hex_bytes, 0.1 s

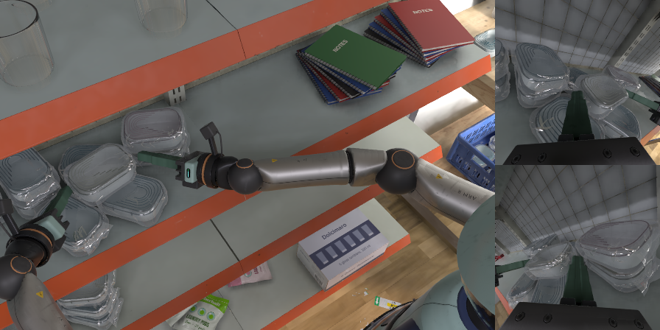R -210 754 619, -91 18 36, 40 52 76, 0. L -351 750 523, 1 37 93, 87 -46 17, 0. Camera 1847, 0 78 62, 100 0 0

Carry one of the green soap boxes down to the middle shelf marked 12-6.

8057F0801800800800FFF8078097F9800800800FD8
